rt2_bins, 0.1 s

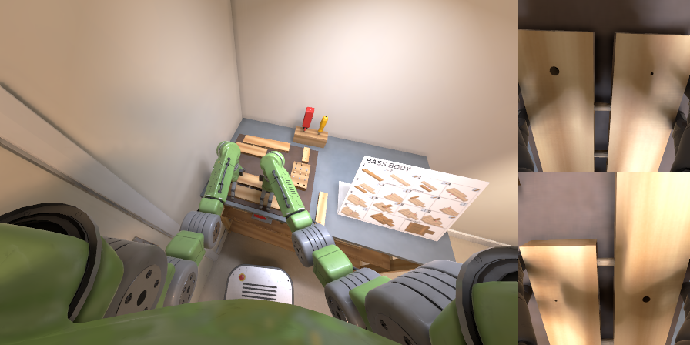R 498 -8 18, 1 0 -100, -98 21 -1, 126, tips 18 -78 144, 18 86 139, -18 86 138, -18 -85 140. L 535 168 19, 0 0 -100, 98 -21 0, 126, tips 19 82 142, 18 -83 141, -18 -83 141, -18 79 144. Base. Camera 104 7 794, 55 5 -83, 10 -100 0

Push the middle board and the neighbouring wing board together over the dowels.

0 128 128 128 128 128 128 0 128 134 130 128 113 133 128 113 133 128 145 134 129 128 128 128 128 128 70 128 117 130 128 145 130 128 145 130 128 109 130 128 128 128
